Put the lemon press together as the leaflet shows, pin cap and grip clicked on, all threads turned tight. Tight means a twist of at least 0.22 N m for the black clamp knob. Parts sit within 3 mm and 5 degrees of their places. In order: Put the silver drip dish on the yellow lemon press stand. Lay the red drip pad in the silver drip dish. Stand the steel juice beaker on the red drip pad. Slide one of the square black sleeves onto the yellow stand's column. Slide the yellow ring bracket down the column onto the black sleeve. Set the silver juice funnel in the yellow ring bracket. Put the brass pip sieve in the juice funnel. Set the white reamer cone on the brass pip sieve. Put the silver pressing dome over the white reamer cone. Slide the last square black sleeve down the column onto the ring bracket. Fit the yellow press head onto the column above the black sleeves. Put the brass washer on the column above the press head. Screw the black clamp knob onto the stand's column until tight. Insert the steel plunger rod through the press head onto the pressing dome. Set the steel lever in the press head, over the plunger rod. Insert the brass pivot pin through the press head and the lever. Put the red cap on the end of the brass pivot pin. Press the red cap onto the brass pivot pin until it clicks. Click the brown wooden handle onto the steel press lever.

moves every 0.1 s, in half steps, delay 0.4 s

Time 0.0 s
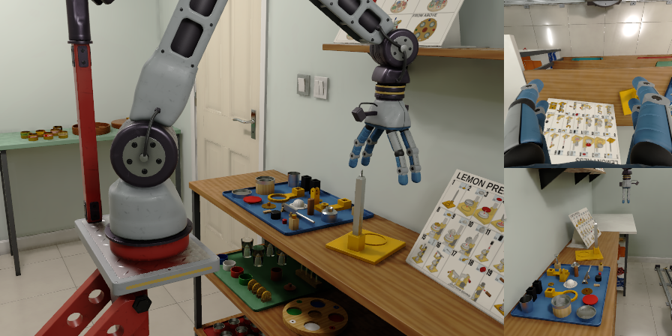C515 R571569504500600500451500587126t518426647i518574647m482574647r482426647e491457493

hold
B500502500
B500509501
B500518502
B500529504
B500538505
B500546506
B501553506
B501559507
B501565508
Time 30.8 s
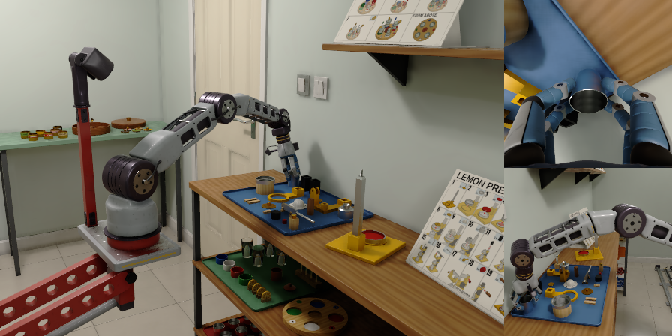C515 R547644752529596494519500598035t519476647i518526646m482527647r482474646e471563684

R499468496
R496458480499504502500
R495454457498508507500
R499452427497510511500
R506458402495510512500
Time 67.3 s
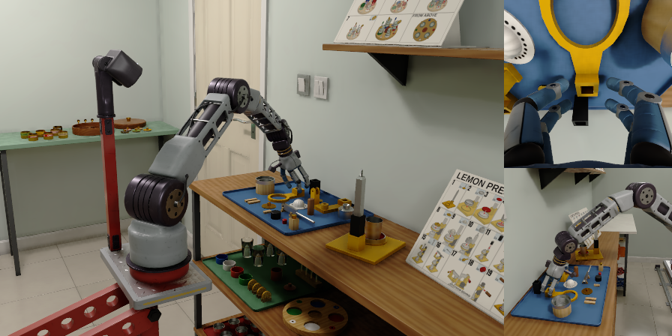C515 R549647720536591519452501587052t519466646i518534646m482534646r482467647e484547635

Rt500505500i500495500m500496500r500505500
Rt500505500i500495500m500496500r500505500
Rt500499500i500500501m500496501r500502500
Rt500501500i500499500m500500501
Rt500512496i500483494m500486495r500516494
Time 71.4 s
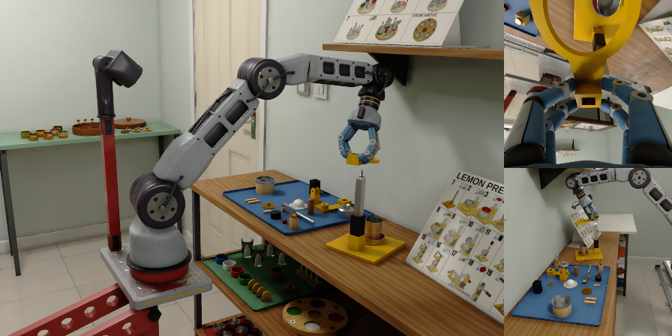C515 R578585596471588462580500440029t519478646i518524646m482524646r482478646e507529587

hold
hold
R502522501501500498500
R502542501503500497500
R502550501
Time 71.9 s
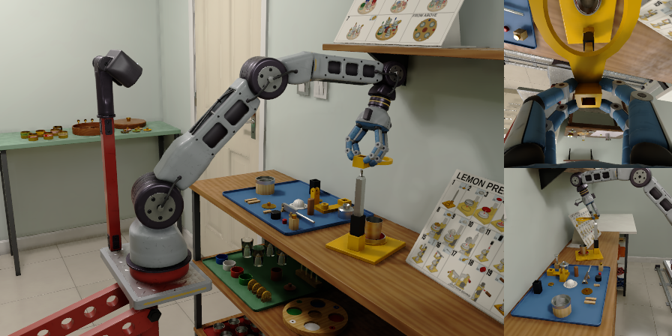C515 R580585590471591471571500429029t519478646i518524646m482524646r482478646e508527580

R500540500
R500540500
R500544500
R501550502
R500552500
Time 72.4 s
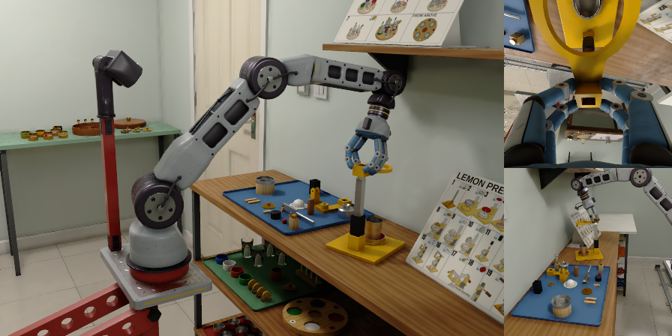C515 R581592590472592472571500429029t519478646i518524646m482524646r482478646e508527580

R500552500
R500554500502500499500
R501554502
R501552502
R501550502
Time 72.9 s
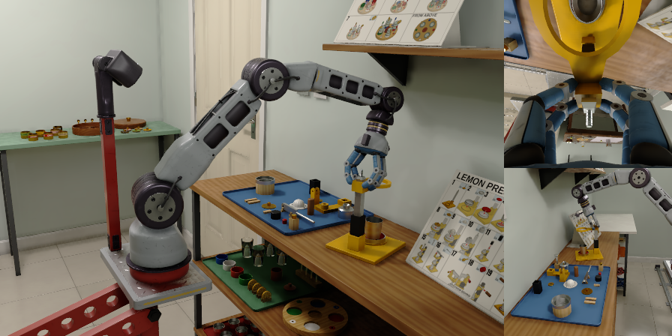C515 R580604590472592472571500430029t519478646i518524646m482524646r482478646e509528580

R500544500
R500534500
R500520500t500528486m500463482r500537481
R501508502
hold
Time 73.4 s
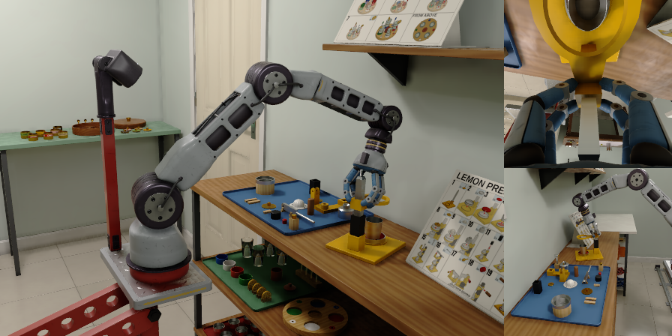C515 R580617590472592473571501430029t519478646i518524646m482524646r482478646e512531581

hold
R500500500t500521491i500469487m500471488r500529487
Rt500507498i500489497m500489497r500511497
Rt500499500i500500501m500500501r500500501
Ri500501500m500501500r500499500
hold
R500500500t500500499i500500499m500500499r500500499
R502496501t500498500i500502500m500502500r500498500
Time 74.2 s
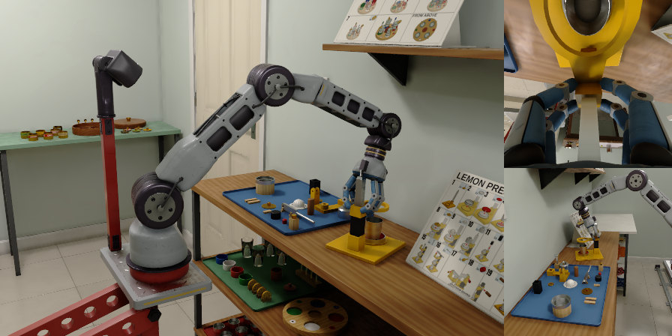C515 R580622590472592473571501430030t519478646i518524646m482524646r482478646e513532581

R506490505t500493500i500505500m500505500r500493500
R506486506t500493500m500506500r500493500
R507482508t500495500i500503500m500503500
hold
Rt500500501
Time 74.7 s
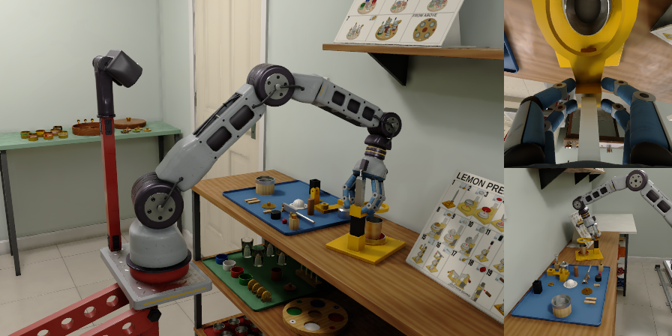C515 R581621590472592473571501430036t519475646i518527647m482527646r482475646e513532581

R500500500
hold
hold
R505496511498484499500t500496500i500504500m500503501r500496501
R509492524497466497500t500493500i500507500m500507501r500493501
R505490543497458497500t500490500i500510500m500510500r500490500
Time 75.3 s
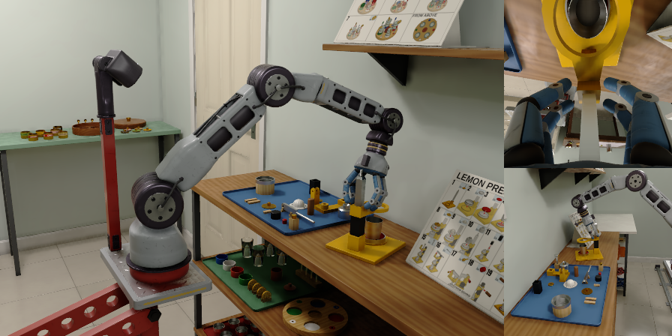C515 R582618592472592473571501430046t519469647i518531647m482532646r482469646e513533581

R495490554499460496500t500489500i500511500m500511500r500489500
R478498580501466498500t500489500i500512500m500511500r500489500
R460502602504472499500t500489500i500512500m500511500r500489500
R444510619506480500500t500491500i500510500m500510500r500490500
R437512624508486500500i500506500
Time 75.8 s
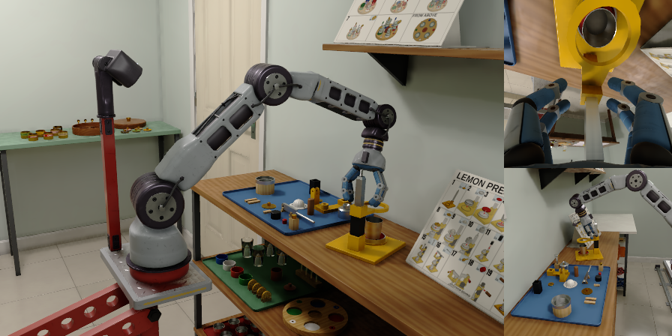C515 R583617597480592466584498446062t519460647i518539647m482539647r482461647e512532585

R433516625509490501500
R433518625511490501500
R433520623511490503500
R431520623511488503500
R433522623513488500500
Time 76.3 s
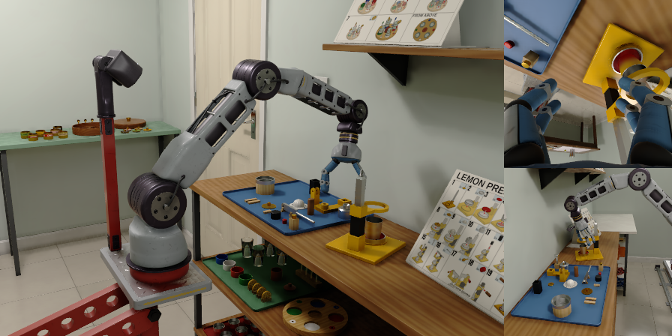C515 R572618624488594467593499464091t519446647i518553647m482553647r482447647e504530596

R433520623513488500500
R435520622513490500500
R433520625513490500500
R433522623515490500500
R433522623514488498500
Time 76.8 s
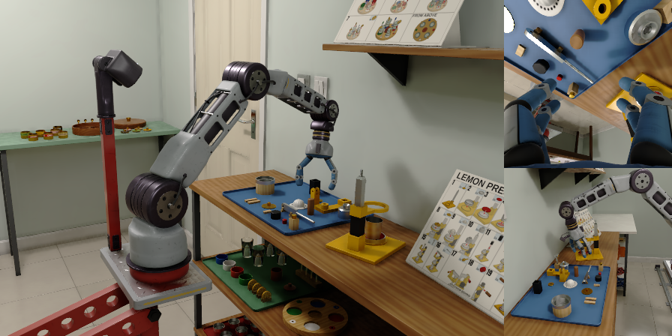C515 R555623655490596474596503473092t519446647i518554647m482554647r482446647e497532610

R433522623514488498500
R433520625514488498500
R433520623514488498500
R433522623515488495500
R436522620515490495500
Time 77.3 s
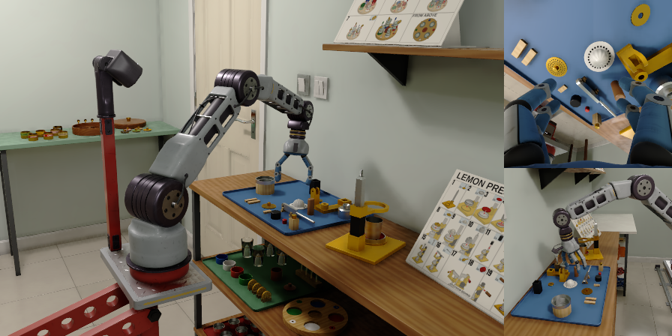C515 R539629687493598484599504483092t519446647i518554647m482554647r482446647e490539623

R440524612515490495500
R451522594513492494500
R463518570511492495500
R483510539507496496500
R494504514
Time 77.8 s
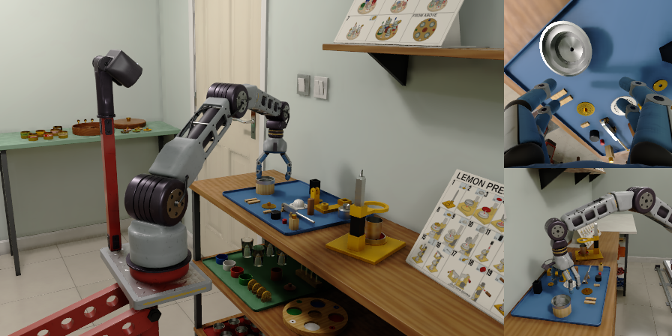C515 R523634718497600494600502493092t519446647i518554647m482554647r482446647e482551638

hold
hold
R500514500t499506500i500497500m500498500r500502500
R500526500t499507500i500496500m500496500r500504500
R500530500i500496500
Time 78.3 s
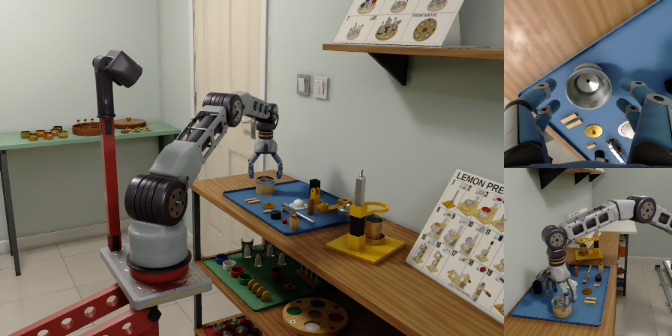C515 R517637731501600500600499498092t519446647i518554647m482554647r482446647e478559645

R500520500t500501500i500496500m500496500r500504500
R500512500i500496500m500496500r500504500
R500504500t500500499i500495500m500496500r500504500
Rt500502500i500495500m500496500r500504500
Rt500503500i500495500m500496500r500504500
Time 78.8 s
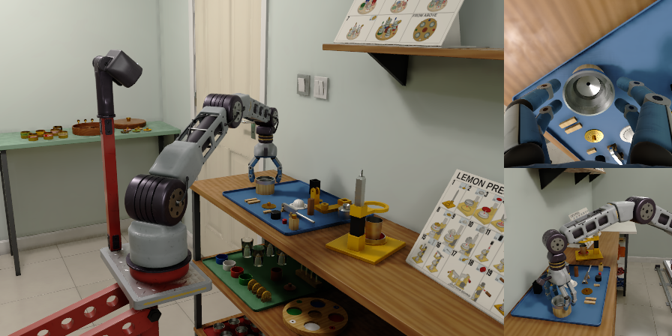C515 R517641731501600500600499498081t518453647i518550647m482551647r482449647e478560646

Rt500503500i500495500m500496500r500504500
Rt500503500i500495500m500495500r500505500
Rt500503500i500501500m500495500r500505500
Rt500505500i500501500m500495500r500500499
Rt500505500m500501500
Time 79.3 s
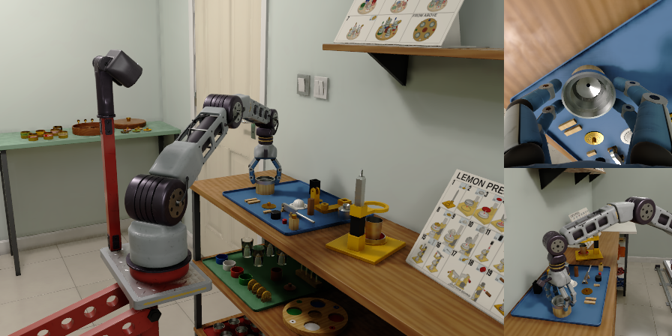C515 R517642731501600501600499498073t518454647i518543647m482545647r482455647e478560646

R500498500t500501500i500498500m500498500r500502500
R500492500t500504499i500491499m500491499r500509500
R500482500t500509499i500484498m500483498r500515499
R500472500t500512499i500482498m500480497r500518498
R500464500
R500460500i500484498r500518498
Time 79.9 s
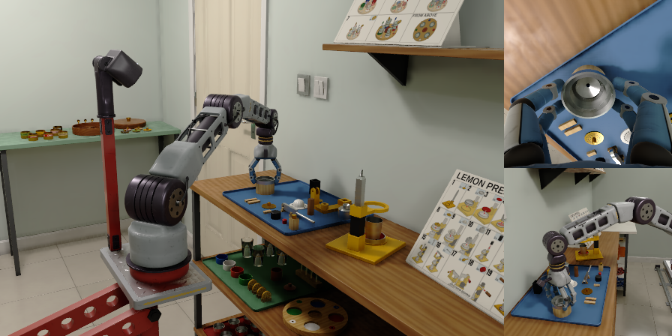C515 R517642731501600501600499498068t518459647i518543647m482543647r482457646e478560646

R500460500t500512498m500482497
R500460500
R508458491
R517454474498498501500
R534456448497498503500
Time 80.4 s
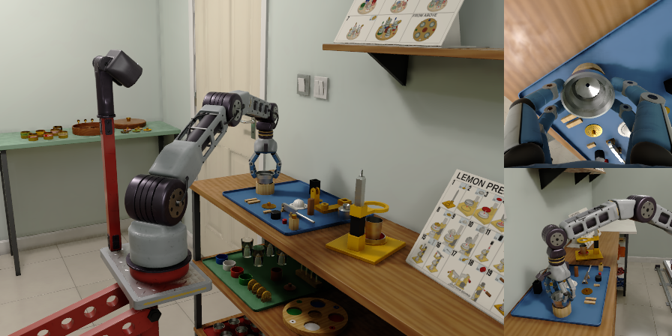C515 R517635731501600501600499498065t518459647i518540647m482541647r482458647e478558645

R551462422
R568470400497500503500
R573476390495500504500
R576480387495500504500
R576480385497500503500
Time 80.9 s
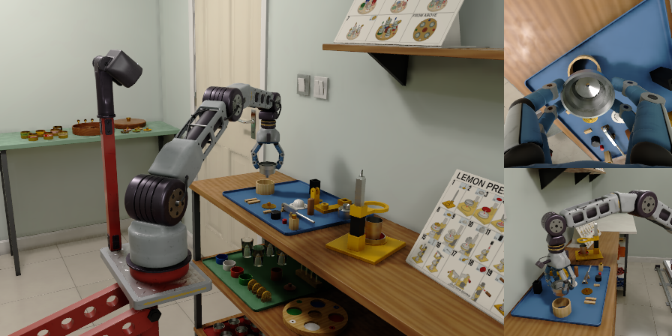C515 R520625726500600500600500499065t519459647i518540647m482541647r482458647e479552641

R576480385497500503500
R576484385
R576484385496500501500
R574482386
R574484387498502501500
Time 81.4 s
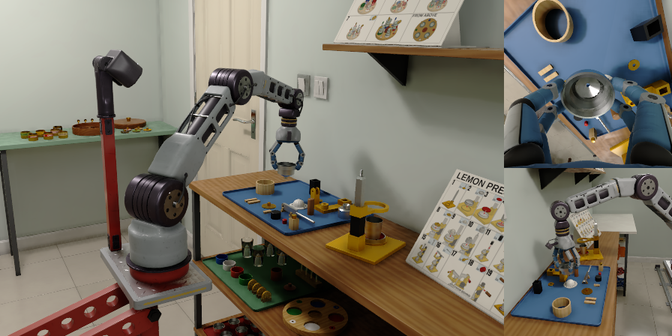C515 R538619699497600497600503499065t519460647i518540647m482541647r482458647e486537625

R574484386
R576484385498502501500
R576484385
R576484387499502498500
R574484386
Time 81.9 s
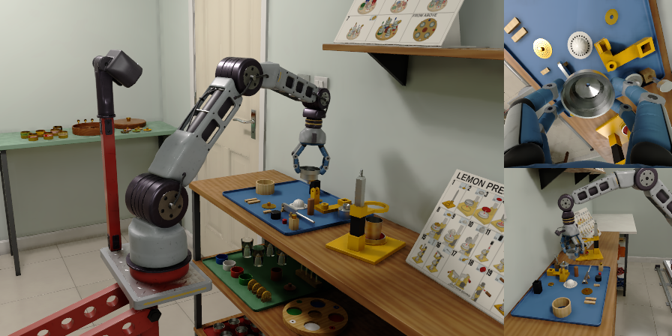C515 R556615670496600496600504498065t519460647i518540647m482541647r482458647e492529609

R574484386499504498500
R576486385501504498500
R574488387501504496500
R573492390503502495500
R563500404503502497500
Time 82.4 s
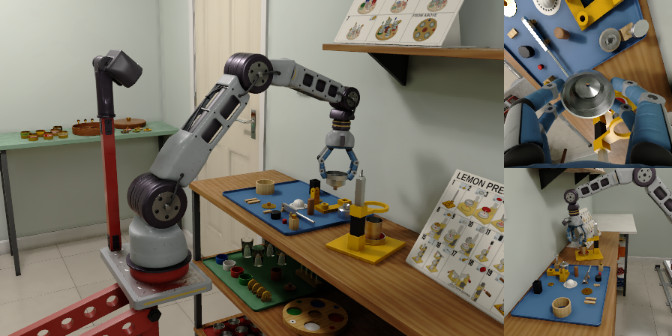C515 R575611641496600496600504497065t519460647i518540647m482541647r482458647e499526595

R551506422503504497500
R531506451
R514504477
hold
hold
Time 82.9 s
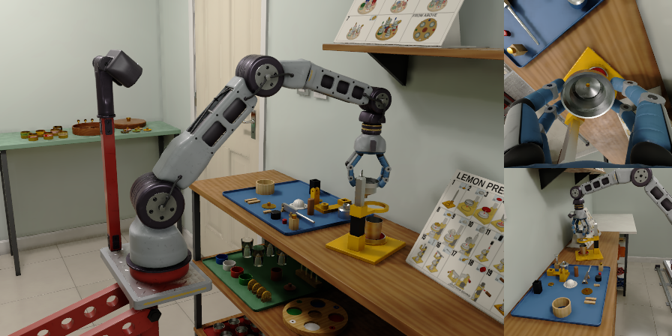C515 R592609613498600498600501494065t519460647i518540647m482541647r482458647e506527583

hold
R501518502
R501536502498498501500
R501544502
R500536500
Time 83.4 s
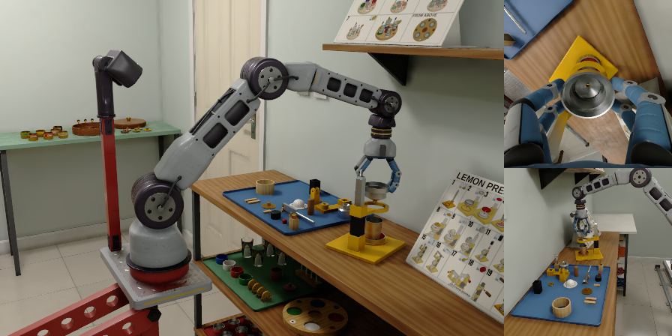C515 R596610606499600498600501493065t519460647i518540647m482541647r482458647e509528580

R499530498
R499528498
R498526501
R501518502
R500506500i501485498m501483498r501518497
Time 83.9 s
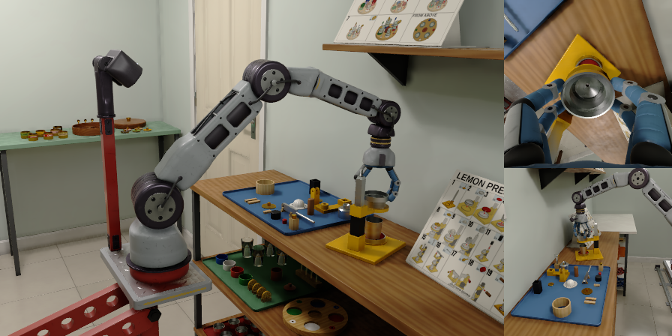C515 R597618607499600497600501494064t519460646i518540646m482541647r482458647e510530581

hold
hold
R500504500500502500500t500506499i500492499m500491499r500509499
Rt500499500i500499500m500499500r500500501
Ri500501500m500501500r500499500
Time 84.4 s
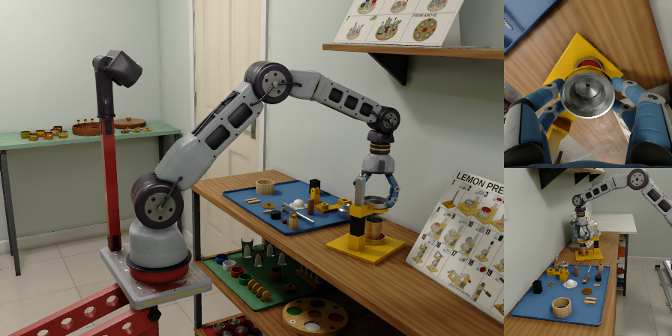C515 R596622607499600497600501494064t519460646i518540646m482541647r482458647e511531581

hold
Rt500499500i500501500r500499500
R500502500m500501500r500498501
R500498500t500495500i500504500m500504500r500494501
R500490500t500493500i500508500m500508500r500490501
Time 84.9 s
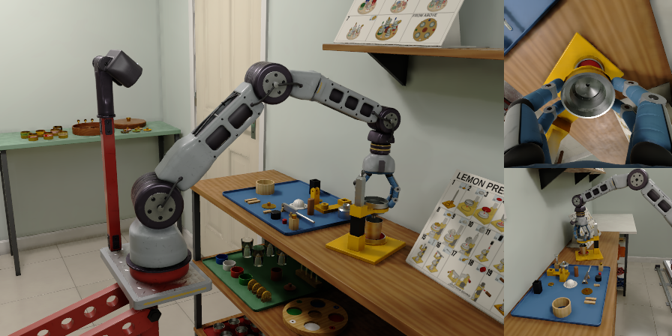C515 R596622607498600497600501493067t519458646i518542647m482542647r482457646e511531581

R500478500i500507500m500506500r500489500
R501470502i500503500m500503500r500497500
R501478502r500502500
hold
hold
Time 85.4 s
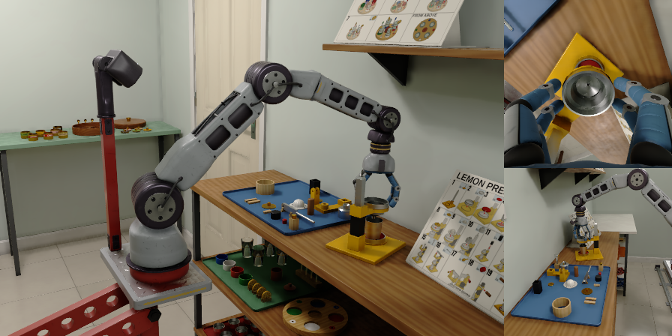C515 R596621607498600497600501493080t519452646i518548647m482548647r482450647e511531581

hold
R480492523493496496500t500504500i500497500m500497500r500503500
R454486549486494494500t500507500i500493500m500493500r500506500
R426492579480492496500t500510500i500490500m500490500r500509500
R412508589479494498500t500509500i500489500m500489500r500510500
R400522597479498500500t500507500i500489500m500489500r500511500
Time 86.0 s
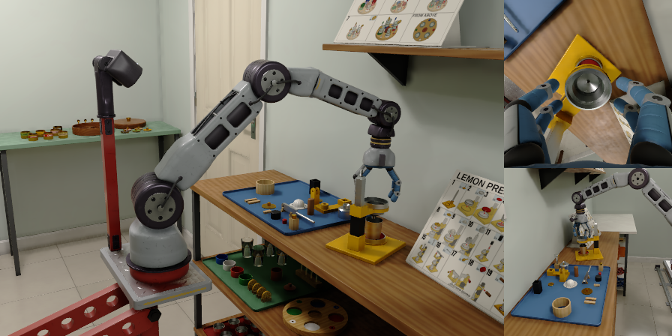C515 R597617607499600497600501493083t519450646i518549647m482549647r482450647e510530581

R398530598482500501500t500507500i500489500m500489500r500511500
R399538595485502505500t500509500i500488500m500488500r500512500
R399540595485502505500t500510500i500489500m500489500r500512500
R399540594484502503500i500495500m500495500r500505500
R398542596486502502500t500505500i500497500m500496500r500505500
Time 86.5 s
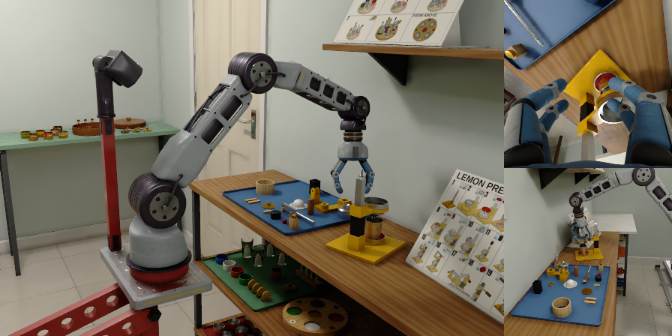C515 R579617625502598482600497498058t519463646i518537647m482537647r482462647e500525592

R399542595488502502500i500496499m500496499r500505499
R401542595488502502500t500508498i500486496m500486496r500515496
R402546597488502502500t500501500i500499500m500499500r500501500
R406550596490500501500m500504501r500496501
R410552594492498500500i500507502
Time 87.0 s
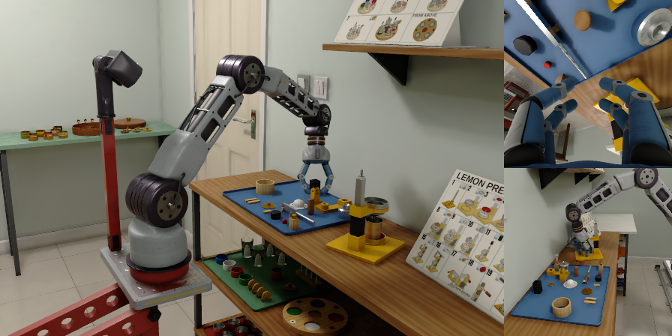C515 R554627648500595469600499496034t519475646i518524647m482524647r482475647e492528609

R414550589492496502500
R430544573494496502500r500499500
R449532553
R473516529
R489506512500500500500
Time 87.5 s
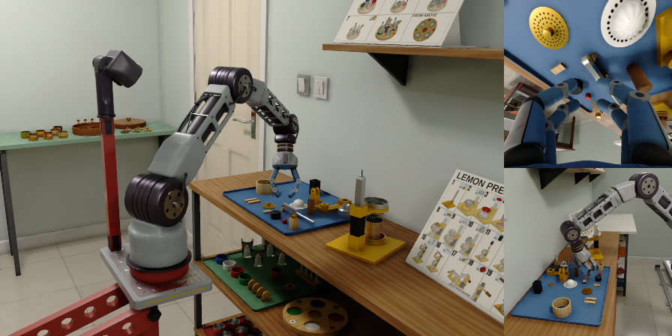C515 R532637670499592460600499496028t519477646i518521646m482521646r482479646e484538627

hold
hold
hold
R502510499t500503500i500496500m500497500r500503500
R502520499t500505500i500495500m500495500r500505500
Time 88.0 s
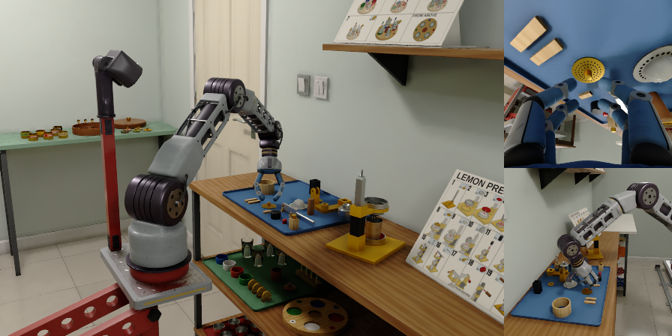C515 R519646684500590457600500498030t519477646i518523647m482523646r482477647e480546636

R502526499i500495500
R500520500t500505500i500495500m500495500r500505500
Rt500504500i500495500m500495500r500505500
Rt500504500i500495500m500495500r500505500
R499502498498498501500t500504500i500495500m500495500r500505500
Rt500504500i500495500m500495500r500505500
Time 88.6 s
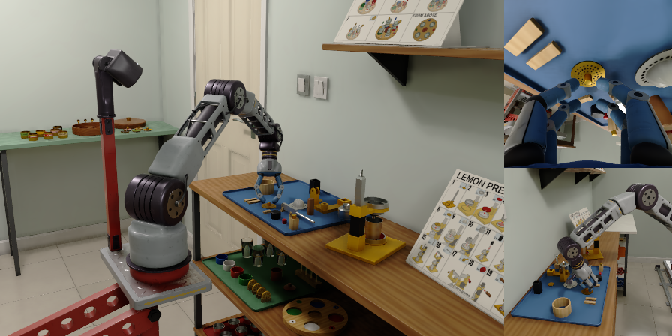C515 R519649684499590457600500498022t519481646i518519647m482519646r482481647e480548637

Rt500504500i500495500m500495500r500505500
Rt500499500i500499500m500495500r500505500
Rm500495500r500505500
Rm500495500r500505500
Rt500504499i500495498m500497498r500503498
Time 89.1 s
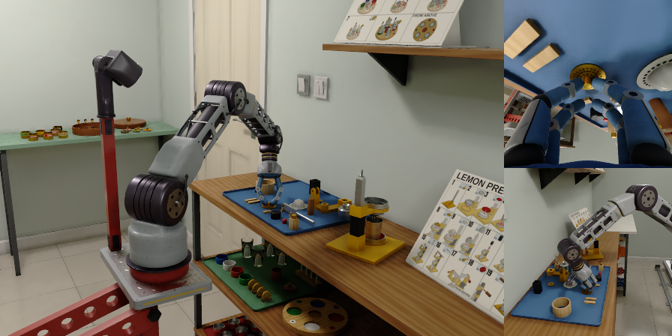C515 R519650684500590456600500499010t519487647i518513647m482512647r482488647e481548638

Rt500508498i500490497m500493496r500508496
Rt500508497i500488496m500492495r500509495
R500500500m500492496
R500496500
R500486500t500506498i500490496m500494497r500506497
R500472500t500504499i500494498m500497499r500503499
R502466499
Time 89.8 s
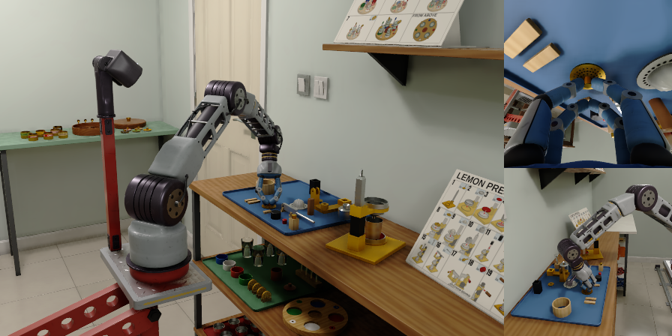C515 R519650684500590456600500499008t519488646i518512647m482506646r482494646e481548638

R505468496
R510474491r500504498
R514474485498500501500t500505498i500492497m500495498r500505498
R521474479t500506497m500494497r500506497
R529472470496500501500t500507497i500490496m500493497r500507497
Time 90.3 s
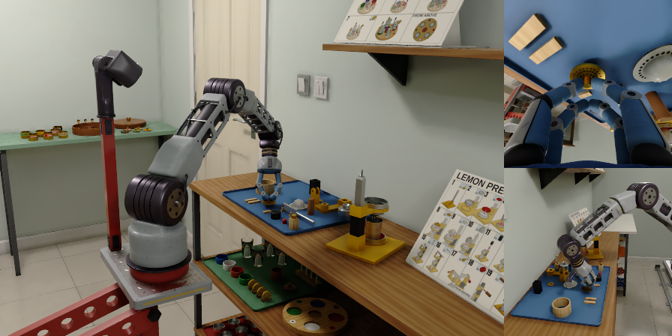C515 R519645684500590456600500499008t519488647i518512647m482507646r482494646e480546636

R543470457495500504500m500492496r500508496
R558466443495500504500t500507497i500489495
R572460428493500504500
R581458417490500503500m500492497
R588458411490502503500
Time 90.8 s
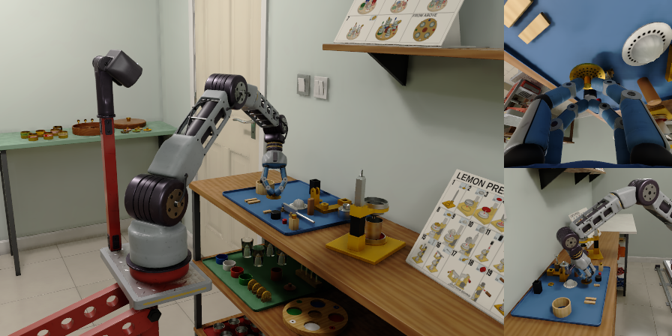C515 R524638678499589455600500499008t519488646i518512647m482506646r482494646e481543633

R589458408490502503500
R589458408490502503500
R590460410490500503500
R589458408492500500500
R589460408492500500500
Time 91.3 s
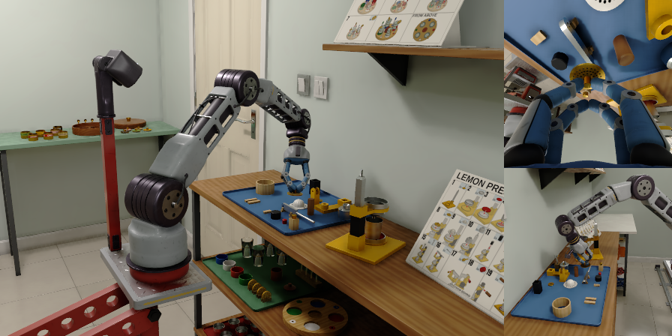C515 R543628659496586449600504498007t519488646i518511647m482506646r482494646e490539624

R589460408492502500500
R590462410492502500500
R586466413494502500500
R578470420494500500500
R566478434496500499500
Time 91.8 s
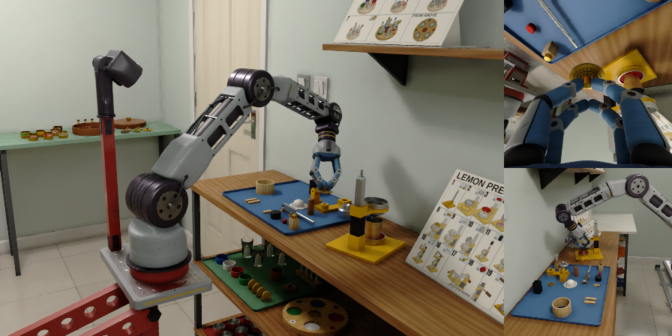C515 R565618635494582443600506497007t519488646i518511647m482506646r482494646e500538613

R553486446
R543496457498502499500
R538502466499502498500
R531508472
R527510473501500496500
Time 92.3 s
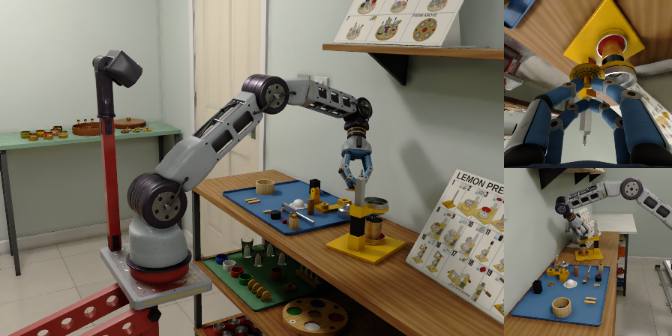C515 R583611616492580440600506495007t519488646i518511647m482506646r482494646e510541604

R527520477503500495500
R527524477504500493500
R522522483
R512510490501500498500
hold
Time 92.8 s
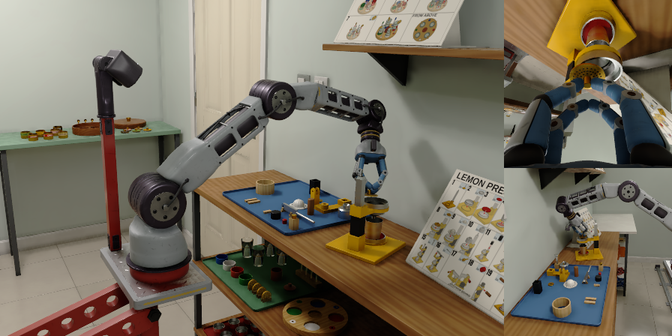C515 R593612607493580440600504494007t519488646i518511647m482506646r482494646e515544600

R500498500
hold
hold
R500506500502500499500
R500510500504500501500
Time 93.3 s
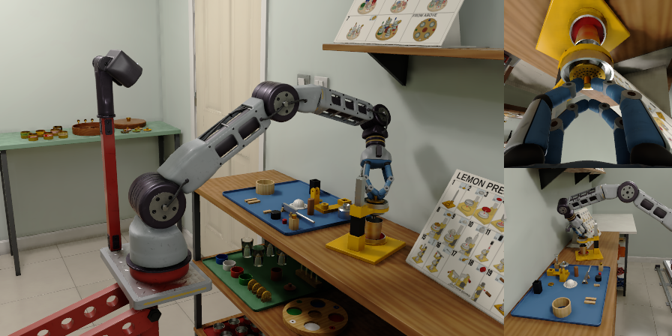C515 R597615604495581441600501494007t519488646i518511646m482506646r482494646e517545598

R500510500
R501506502
R499506502
R499504502
R500504500506502500500
R501504498512502498500
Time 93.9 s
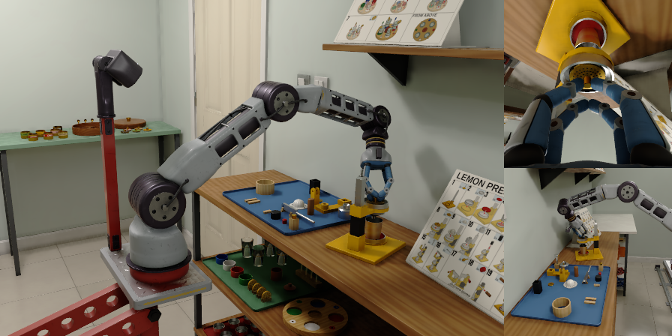C515 R597617604495582443600502494007t519488646i518511646m482506646r482494646e517545598

R500502494514500498500
R499502496515500500500
R499504496516500499500
R501504496516500499500
R500506494
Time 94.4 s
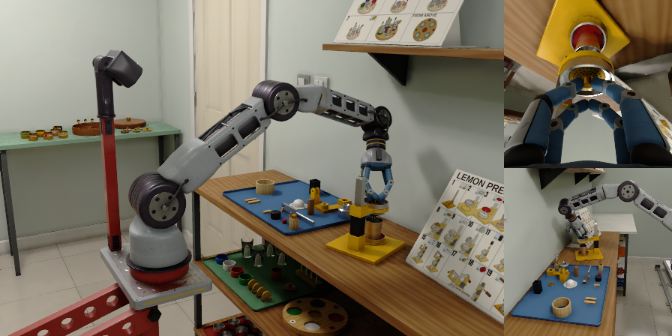C515 R597618604495585447600501493007t519488646i518511646m482506646r482494646e517545597

R501508496
hold
hold
R500500500
hold
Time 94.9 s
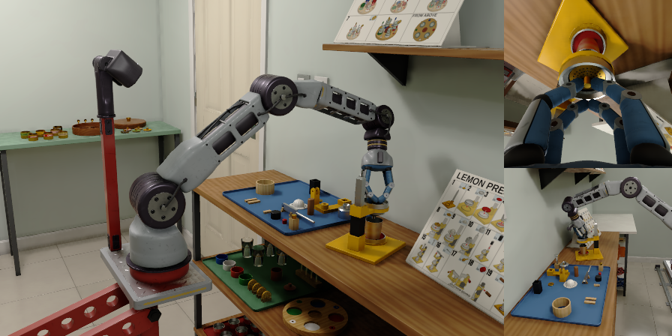C515 R597619603496590456600502494007t519488646i518511646m482506646r482494646e516540593

hold
Rt500504498i500495498m500496498r500504498
R500500500500502500500t500501500i500499500m500499500r500501500
Rt500499500i500501500m500501500r500499500
R500500500500500500500
Rt500499500i500501500m500501500r500499500
Rt500498500i500502500m500504500r500496500
R500496500t500496500i500503500m500507500r500492500
R500490500t500498500i500503500m500507501
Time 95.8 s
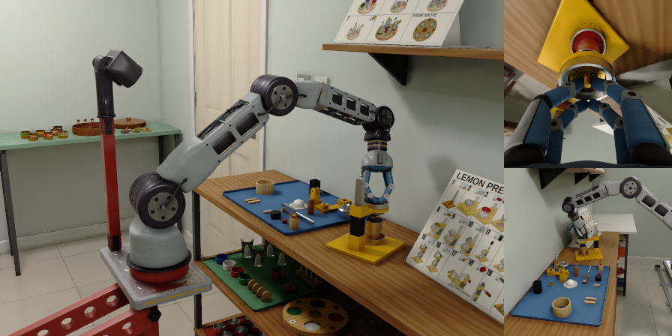C515 R597620603495590456600502493010t519487647i518513647m482507646r482493646e516540593

R500482500
R500478500
R500484500r500499501
Rm500501500
hold
